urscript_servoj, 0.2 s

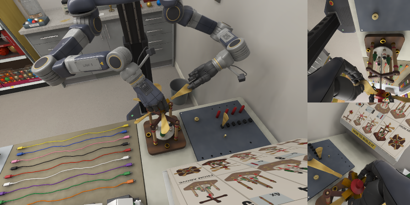R joints 25 80 -81 95 66 -63 51, 503 44 245, -14 26 -95, 91 42 -2, 33, tips 15 13 125, 15 80 125, 6 43 74, -10 41 66, -21 39 60. L joints 75 63 -80 94 116 -86 148, 444 184 248, 38 -92 -9, 53 14 84, 0, tips 14 -40 123, 23 -54 125, 6 -54 125, -10 -43 56, -22 -41 51. Torso joints 617. Base. Camera 883 -16 708, -65 5 -76, 19 98 -9
servoj([0.4393, 1.4010, -1.4165, 1.6503, 1.1520, -1.0963, 0.8963]) # right
rq_move(167) # right
set_thumb([0.015, 0.013, 0.125]) # right
set_index([0.015, 0.080, 0.125]) # right
set_middle([0.006, 0.043, 0.074]) # right
set_ring([-0.010, 0.041, 0.066]) # right
set_little([-0.021, 0.039, 0.060]) # right
servoj([1.3039, 1.1058, -1.3896, 1.6404, 2.0313, -1.4976, 2.5794]) # left
rq_move(255) # left
set_thumb([0.014, -0.040, 0.123]) # left
set_index([0.023, -0.054, 0.125]) # left
set_middle([0.006, -0.054, 0.125]) # left
set_ring([-0.010, -0.043, 0.056]) # left
set_little([-0.022, -0.041, 0.051]) # left
set_torso([0.617])
set_base([0.000, 0.000, 0.0000])

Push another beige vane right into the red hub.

servoj([0.4500, 1.3970, -1.4268, 1.6561, 1.1468, -1.0725, 0.9046]) # right
rq_move(168) # right
set_thumb([0.015, 0.014, 0.125]) # right
set_index([0.015, 0.079, 0.125]) # right
set_little([-0.021, 0.039, 0.059]) # right
servoj([1.2823, 1.1350, -1.3954, 1.6572, 2.0204, -1.4923, 2.6334]) # left
set_thumb([0.015, -0.052, 0.119]) # left
set_index([0.022, -0.048, 0.123]) # left
set_middle([0.006, -0.048, 0.122]) # left
set_little([-0.021, -0.041, 0.051]) # left
set_torso([0.618])
set_base([0.000, 0.000, -0.0003])
